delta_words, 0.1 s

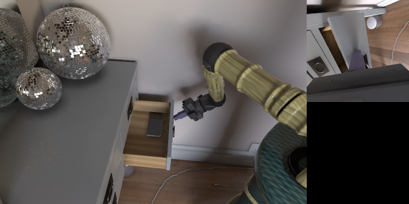R 122 812 793, -76 64 8, 64 76 -6, 0. Camera 1410, 1 67 74, 100 -1 0

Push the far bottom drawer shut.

R left 38 away 4 tipaway 0
